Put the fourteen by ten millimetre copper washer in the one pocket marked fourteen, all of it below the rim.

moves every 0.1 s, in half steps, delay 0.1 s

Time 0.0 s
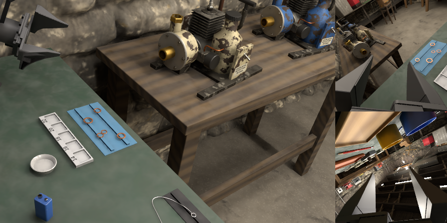C536 R486622281592529525486467593075 L459612452595530510493550413075

hold
L503512496506506513500
L505528491518514531500
L510544484532526551500
L515550477549542568500
L522550472564558576500
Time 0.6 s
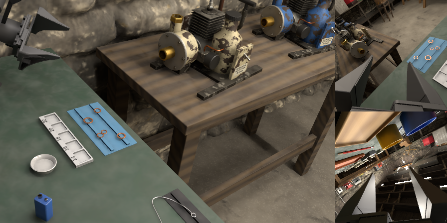C536 R486622281592529525486467593075 L460614451593536506486551415075

L524550468574572579500
L527548469582582576500
L528542471585588570500
L531540472589592563500
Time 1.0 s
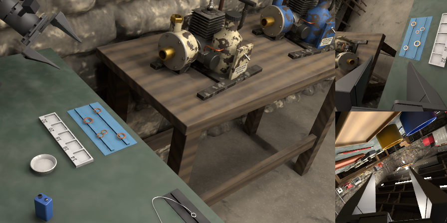C536 R486622281592529525486467593075 L465618444577562489444560442075

L531538472588596557487
L533538473589600550500
L536534474588602544486
L541534474588604539500
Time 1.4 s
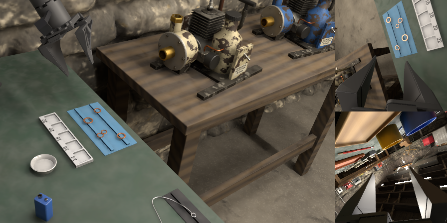C536 R486622281592529525486467593075 L472622436553584484415553498062

L549534472587606533488
L560536468585604523500
L573536467579598515487
L574542469571588508500
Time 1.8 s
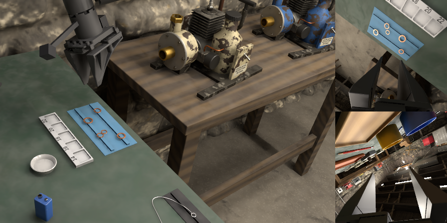C536 R486622281592529525486467593075 L481626428534594495423531556038

L568546471559576502500
L550554480546562502500
L524562490534546506500
L509558496521530507500
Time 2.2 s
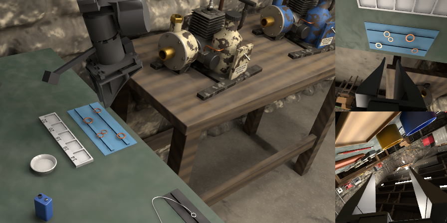C536 R486622281592529525486467593075 L488634421529596508450508587025

L502546499514518506500
L496538500507510505500
L490532503505506506500
hold
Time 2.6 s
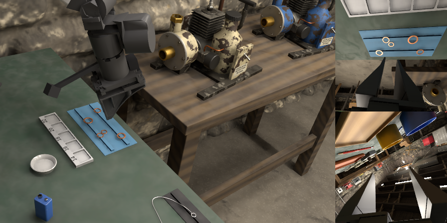C536 R486622281592529525486467593075 L489639419527596511461500592025

hold
L494518501
hold
hold
L495520498504496503500
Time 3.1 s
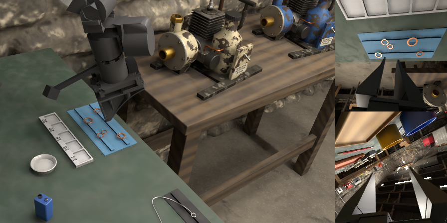C536 R486622281592529525486467593075 L489640419527596511461500592025

L499526494501488502500
L500534491500480500500
L500540491499474503500
L499544494499474503500
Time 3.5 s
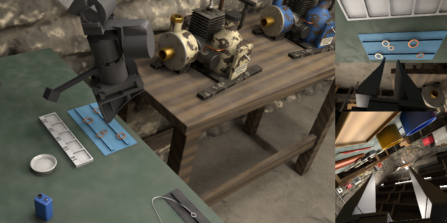C536 R486622281592529525486467593075 L489642419526596512458500591025

L502544495
L501544497
L500542500503494501500
L498540501
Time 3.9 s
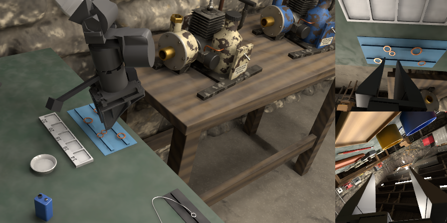C536 R486622281592529525486467593075 L489646418524596513450501587025

L498534501504498503500
L496530502
L496526502
L494524501
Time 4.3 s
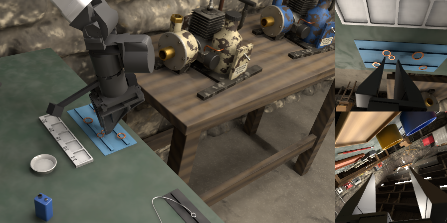C536 R486622281592529525486467593075 L489649418524596513450501587025

L492522502504498505500
L492522502
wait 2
L478534504503500512500
L463546507504500518497
L461548508505500520500
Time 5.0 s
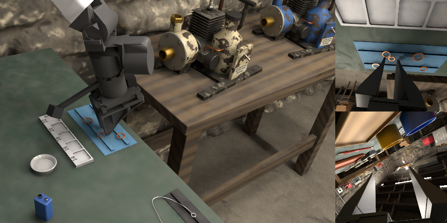C536 R486622281592529525486467593075 L489649418524596513450501587025

L460548509505500520497
hold
L461546508505500520497
hold
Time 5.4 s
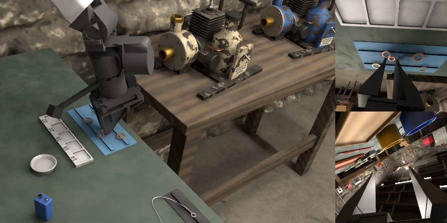C536 R486622281592529525486467593075 L489649418524596513450500587021

L461546508505500520497
hold
L461546508505500520497
hold
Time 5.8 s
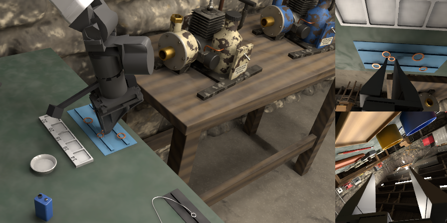C536 R486622281592529525486467593075 L489649418524596513450500587016

L461546508505500520497
hold
L465540506506500517500
L487508502504498507500
L507472496500498496500
L509448491502500495500
L504430480502502495500
L494418452501514493500
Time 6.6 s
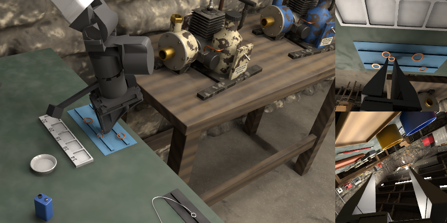C536 R486622281592529525486467593075 L488649418523596513450500587013

L478418422501524488500
L460444399501534488500
L450476389500536491500
L454510405502532495500
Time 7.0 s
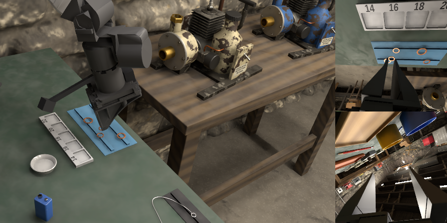C536 R486622281592529525486467593075 L487640409528595510459502591013

L460538433504522500500
L469548464505512502500
L484544486505504502500
L493538499505500502500
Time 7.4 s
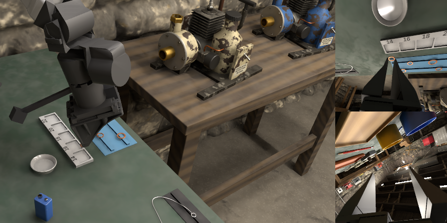C536 R486622281592529525486467593075 L480641396530595505475503597013

L494532505506498504500
L495526507
hold
hold
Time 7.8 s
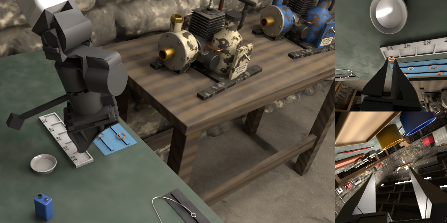C536 R486622281592529525486467593075 L479644395529596506476501597013

hold
L501522502503496501500
L504528500502496499500
L504532500
L502534504
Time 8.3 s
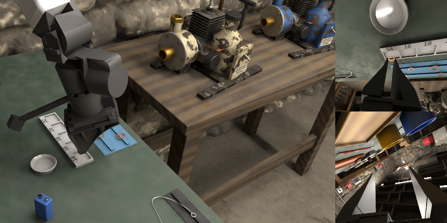C536 R486622281592529525486467593075 L480645395529596506475501597013

L500532504
L498528505504498500500
L496524506
L495522507505498502500
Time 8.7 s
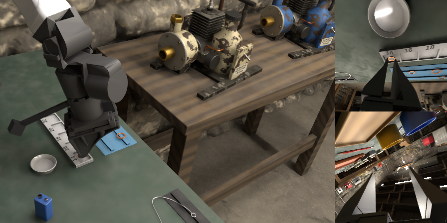C536 R486622281592529525486467593075 L480648395529595506475502597013

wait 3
L495516504504498503504
hold
L501502502503498501500
L507476496500498496500
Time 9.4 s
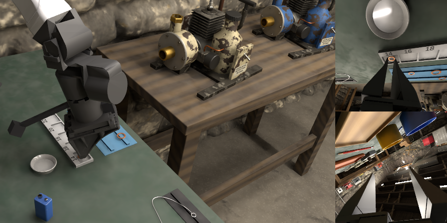C536 R486622281592529525486467593075 L480648395529595507475501597013

L506448495499498494505
L497418495500498496500
L486392494500498496526
L468380493501496497500
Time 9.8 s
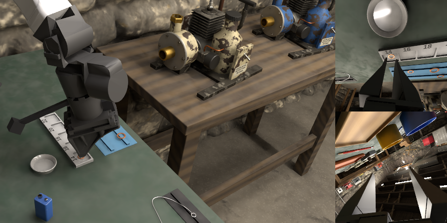C536 R486622281592529525486467593075 L479645395528596507475501597029

L458392496501496497514
L458418500502498499500
L468448502502498499500
L480468505
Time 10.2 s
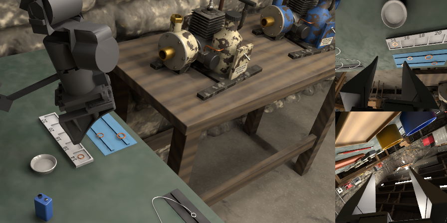C536 R486622281592529525486467593075 L476631393531595505475503597054

hold
L500480500
hold
hold
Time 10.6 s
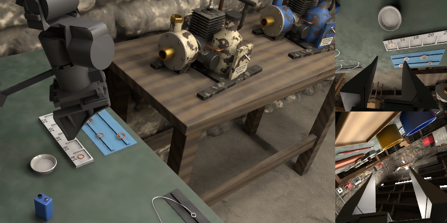C536 R486622281592529525486467593075 L474630394529595506475502597054

hold
hold
hold
hold
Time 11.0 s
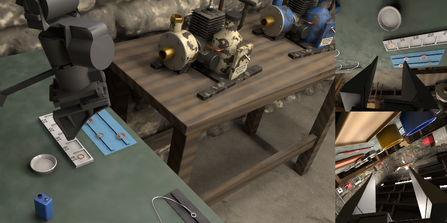C536 R486622281592529525486467593075 L474630394529595506475502597054

hold
hold
hold
hold
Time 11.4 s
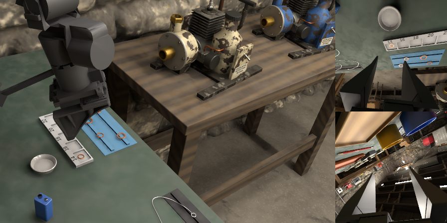C536 R486622281592529525486467593075 L474630394529595506475502597054

done
